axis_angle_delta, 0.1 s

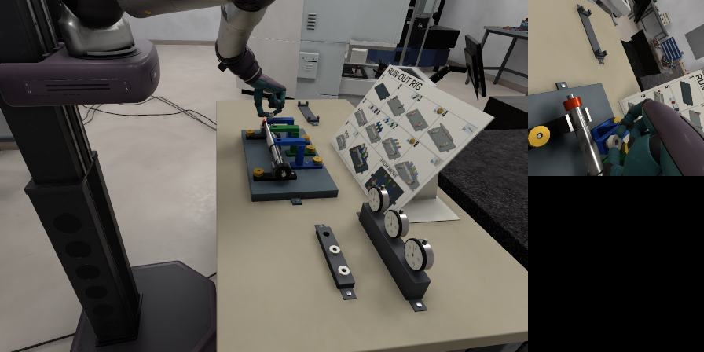R 465 97 977, 13 -25 -96, 90 43 1, 6, tips 18 31 106, 18 62 108, 6 44 65, -10 41 58, -21 38 54. Base. Camera 241 -740 1331, 20 81 -55, 98 -22 4

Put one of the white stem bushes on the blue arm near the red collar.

position: 0.0 -0.1 -0.3; gripper: 0.0; thumb: 0.0 0.6 -0.3; index: 0.1 -0.8 -0.3; middle: 0.0 0.0 0.0; ring: 0.0 0.0 -0.1; little: 0.1 0.0 0.0
base: 0.0 0.0 0.0
